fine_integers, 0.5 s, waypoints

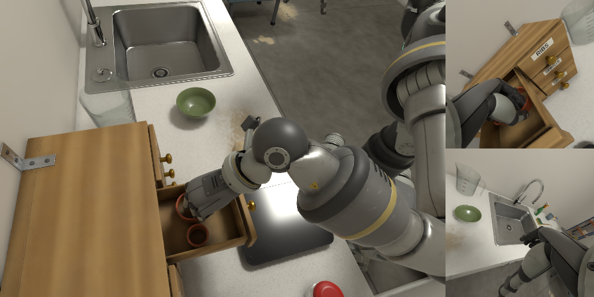R 481 82 292, 0 0 -100, 100 0 0, 81, tips 13 -10 103, 18 89 104, 3 90 105, -11 90 102, -24 88 86. L 443 620 160, 0 0 -100, -71 -70 0, 4, tips 13 -31 104, 20 -47 105, 5 -48 105, -8 -34 56, -18 -33 50. Camera 351 774 606, 23 -51 -83, -87 -50 7
48100,8225,29189,-22206,-22218,5,8060,1252,-1035,10329,1776,8898,10428,330,8962,10528,-1056,8989,10218,-2367,8784,8577,44260,62035,16035,-28994,12069,-4,392,1299,-3083,10445,2030,-4710,10523,488,-4762,10493,-793,-3373,5568,-1778,-3252,4968

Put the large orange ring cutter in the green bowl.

48094,8200,29187,-22208,-22216,11,8060,1252,-1034,10329,1776,8898,10428,330,8961,10528,-1056,8989,10218,-2367,8783,8577,44179,61959,17724,-28992,12071,-7,0,1340,-3943,10219,1922,-4190,10444,509,-4415,10407,-793,-3373,5368,-1743,-3258,4896
